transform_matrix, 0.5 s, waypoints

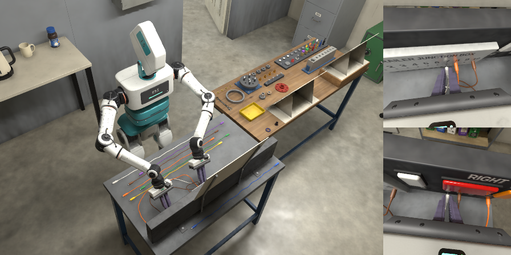R 677 -296 59, 50 0 -87, 0 -100 0, 11. L 659 -29 56, 51 -14 -85, 0 -99 16, 10. Base. Camera 1400 -822 1716, -50 45 -74, 63 77 4
right matrix: 0.867 0.000 0.499 0.677 0.000 -1.000 0.000 -0.296 0.499 0.000 -0.867 0.059; gripper: 0.011
left matrix: 0.863 -0.003 0.506 0.659 0.081 -0.986 -0.144 -0.029 0.500 0.165 -0.850 0.056; gripper: 0.010
base: 0.000 0.000 0.000

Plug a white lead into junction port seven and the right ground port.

right matrix: 0.867 0.001 0.498 0.693 0.000 -1.000 0.001 -0.296 0.498 -0.001 -0.867 0.059; gripper: 0.000
left matrix: 0.862 -0.005 0.506 0.676 0.080 -0.986 -0.145 -0.030 0.500 0.165 -0.850 0.056; gripper: 0.000
